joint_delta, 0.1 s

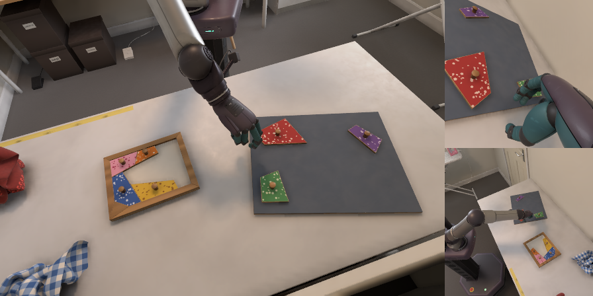R joints 5 50 35 87 7 20 -54, 593 266 74, 3 3 -100, 50 87 4, 41, tips 15 19 124, 23 75 126, 7 75 125, -10 40 66, -21 39 59. Torso joints 648. Camera 982 320 614, -53 -17 -83, -17 98 -9

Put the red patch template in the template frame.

R425476476534509452557499t500500501i500500500m500500500r500501499l500500500
